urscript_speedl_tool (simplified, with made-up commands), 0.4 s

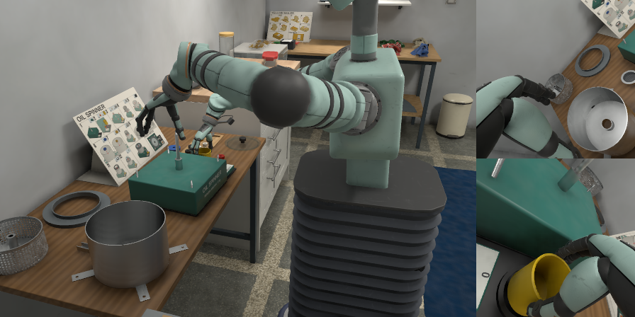R -146 681 1469, 1 100 0, -73 1 -68, 58, tips 13 5 105, 20 76 106, 5 76 105. L -179 357 877, 0 100 0, 94 0 -34, 81, tips 13 10 103, 18 -89 104, 3 -90 105. Base. Camera 1501, 0 43 90, 100 1 0

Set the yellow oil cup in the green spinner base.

right: speedl(in_tool([-0.001, 0.001, 0.024, 0.00, 0.00, 0.00]), a=5)
right: rq_move(120)
right: set_thumb([0.000, 0.000, 0.000])
right: set_index([0.000, 0.000, 0.000])
right: set_middle([0.000, 0.000, 0.000])
left: speedl(in_tool([0.000, 0.000, 0.000, 0.00, 0.00, 0.00]), a=5)
left: rq_move(0)
left: set_thumb([0.000, 0.000, 0.000])
left: set_index([0.000, 0.000, 0.000])
left: set_middle([0.000, 0.000, 0.000])
set_base([0.000, 0.000, 0.000])
